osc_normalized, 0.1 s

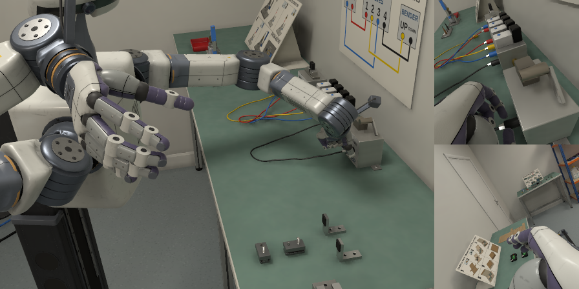R 344 -429 503, 94 -6 -35, -4 -100 7, 96, tips 15 -12 123, 21 106 124, 4 106 125, -13 107 122, -28 104 102. L 628 276 39, 35 13 -93, 35 -94 0, 8, tips 17 -31 105, 18 -62 108, 7 -45 63, -10 -43 56, -22 -42 51. Base. Camera 467 -868 734, -15 85 -50, 99 13 -7

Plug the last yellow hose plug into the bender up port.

[0.000, 0.000, 0.000, 0.000, 0.000, 0.000, -1.00, 0.000, 0.000, 0.000, 0.000, 0.000, 0.000, 0.000, 0.000, 0.000, 0.000, 0.000, 0.000, 0.000, 0.000, 0.000, -0.055, 0.077, 0.040, 0.000, 0.000, 0.006, 0.76, 0.000, 0.000, 0.000, 0.000, 0.000, 0.000, 0.000, 0.004, 0.012, 0.000, 0.004, 0.011, 0.000, 0.001, 0.010, 0.000, 0.000, 0.000]
